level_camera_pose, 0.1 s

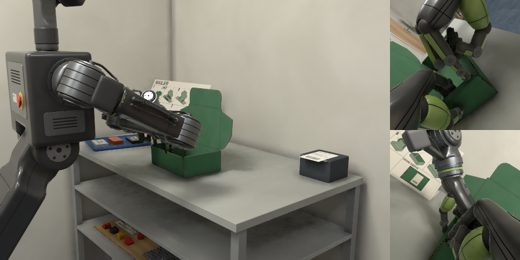R -152 355 1497, 27 87 42, 60 -49 63, 0, tips 21 44 80, 17 51 125, 6 43 74, -10 41 67, -22 39 60. L -104 395 1538, 19 98 -6, -51 15 85, 3, tips 16 -40 122, 24 -58 125, 6 -58 124, -10 -43 56, -22 -42 51. Base. Camera 442, 0 20 98, 100 0 0
R462589624527587542560451563000t500500500i500500500m500500500r500500500l500500500 L474599634519598494449515585003t500500500i500500500m500500500r500500500l500500500 B500500500

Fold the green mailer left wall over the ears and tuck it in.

R463593624526588539561453564000i501494498 L474598634519598493449515585000t504475487i497514494m500511494
